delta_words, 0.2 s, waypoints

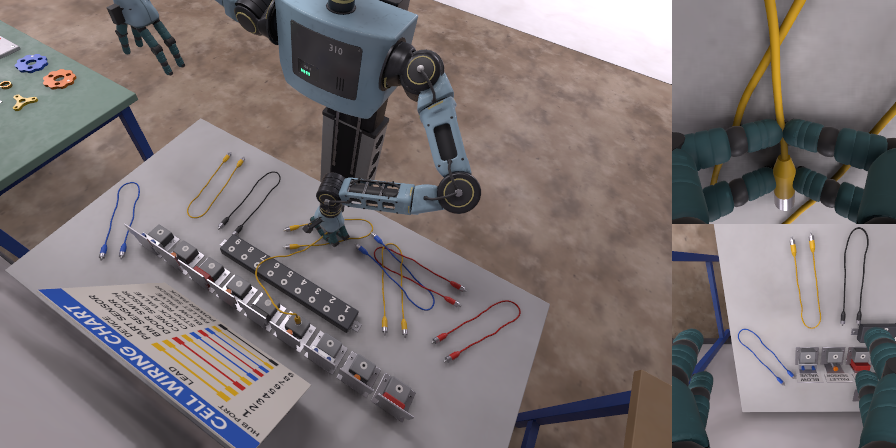R -389 509 773, 0 100 0, 85 0 -52, 112, tips 19 -66 131, 19 66 131, -19 66 131, -19 -66 131. L 36 939 566, 0 100 0, -65 0 76, 0, tips 19 7 107, 19 -9 107, -19 -12 107, -19 13 107. Base. Camera 930, 5 84 54, 100 -6 0

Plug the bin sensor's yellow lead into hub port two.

R right 0 L up 3 near 3 tipaway 0t500490493i500515488m500515489r500486489 B500500500
